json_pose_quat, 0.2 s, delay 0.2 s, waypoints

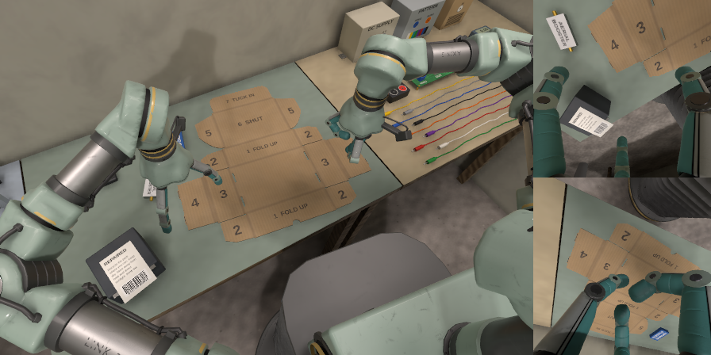R 435 -121 181, 0 0 -100, 0 100 0, 9, tips 0 2 146, 15 9 111, -16 9 109. L 454 272 186, 0 0 -100, 0 -100 0, 142, tips 0 82 147, 71 -41 147, -71 -41 147. Base. Camera 94 215 763, 49 -19 -85, -35 -94 1
{"right": {"position": [0.435, -0.121, 0.181], "rotation": [0.001, 0.000, -1.000, 0.000], "gripper": 0.009, "thumb": [0.000, 0.002, 0.146], "index": [0.015, 0.009, 0.111], "middle": [-0.016, 0.009, 0.109]}, "left": {"position": [0.454, 0.272, 0.186], "rotation": [0.001, 1.000, 0.000, -0.001], "gripper": 0.142, "thumb": [0.000, 0.082, 0.147], "index": [0.071, -0.041, 0.147], "middle": [-0.071, -0.041, 0.147]}, "base": [0.000, 0.000, 0.000]}

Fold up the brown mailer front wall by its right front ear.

{"right": {"position": [0.430, -0.130, 0.166], "gripper": 0.010, "thumb": [0.000, 0.000, 0.146], "index": [0.016, 0.010, 0.109], "middle": [-0.016, 0.009, 0.108]}, "left": {"position": [0.456, 0.267, 0.183], "rotation": [0.002, 0.999, 0.041, -0.002], "gripper": 0.123, "thumb": [0.000, 0.070, 0.147], "index": [0.060, -0.034, 0.147], "middle": [-0.060, -0.034, 0.147]}, "base": [0.001, 0.000, 0.000]}
